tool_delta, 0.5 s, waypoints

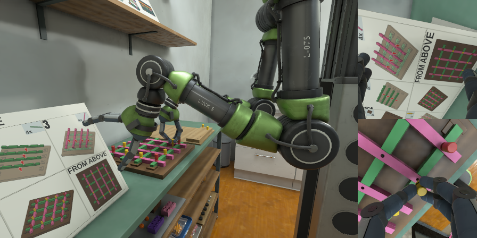R -32 259 787, 9 100 3, 94 -9 32, 3, tips 0 -8 145, 12 12 147, -12 11 146. L -193 170 477, -81 56 17, 55 83 -12, 126, tips 0 75 145, 12 -74 147, -12 -74 147. Base. Camera 336, 0 21 98, 100 0 0

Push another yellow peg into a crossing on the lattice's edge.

R499498505496501500497t500508497i500493498m500496498 L500500500 B500500500
